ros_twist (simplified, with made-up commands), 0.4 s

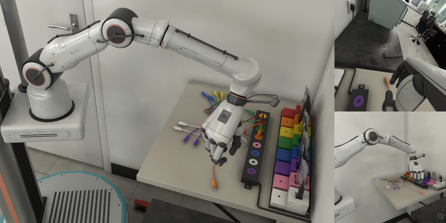R 683 -304 89, 16 3 -99, -76 -64 -14, 9, tips 24 45 155, 25 89 156, 8 61 105, -14 57 94, -30 55 85. Base. Camera 392 -1119 919, 8 79 -61, 100 -9 2

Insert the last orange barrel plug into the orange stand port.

twist: {linear: {x: -0.070, y: -0.049, z: -0.006}, angular: {x: -0.59, y: -0.01, z: -0.96}}
gripper: {position: 0.009}
thumb: {thumb_x: 0.000, thumb_y: 0.000, thumb_z: 0.000}
index: {index_x: 0.000, index_y: 0.000, index_z: 0.000}
middle: {middle_x: 0.000, middle_y: 0.000, middle_z: 0.000}
ring: {ring_x: 0.000, ring_y: 0.000, ring_z: 0.000}
little: {little_x: 0.000, little_y: 0.000, little_z: 0.000}
cmd_vel: {linear: {x: 0.000, y: 0.000}, angular: {z: 0.000}}
